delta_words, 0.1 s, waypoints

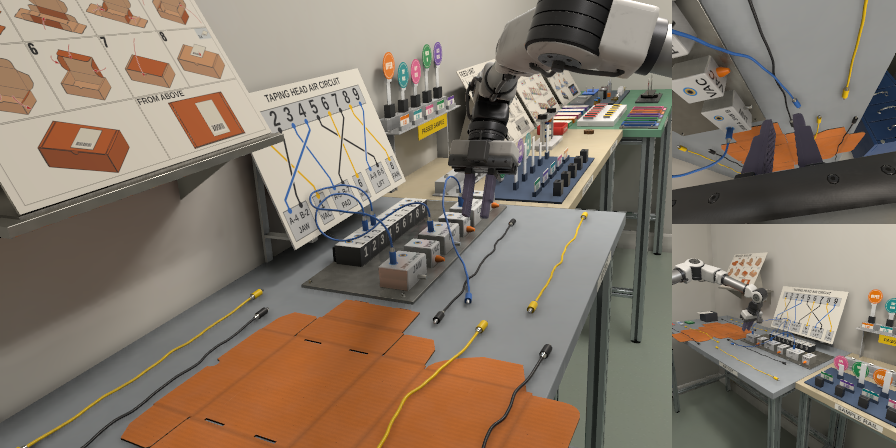R 214 335 1061, -25 86 -45, 88 1 -48, 22. Base. Camera 458, -3 30 95, 100 9 0

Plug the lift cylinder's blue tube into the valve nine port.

R left 32 down 32 near 82 tipaway 1 ccw 12 B500499500
